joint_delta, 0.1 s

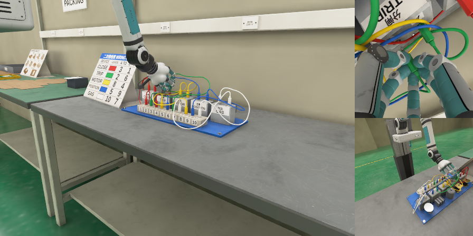R joints 0 64 96 -2 -38 2, 785 7 139, 85 2 -53, 53 -1 85, 14, tips 0 -22 144, 11 -4 147, 8 9 146, -7 8 146, -10 -4 147. Torso joints 852. Camera -80 -672 302, 77 57 -29, 59 -80 2

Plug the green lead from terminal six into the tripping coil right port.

R500500501500499500501t500520489i467511471m480473473r520473472l534512470
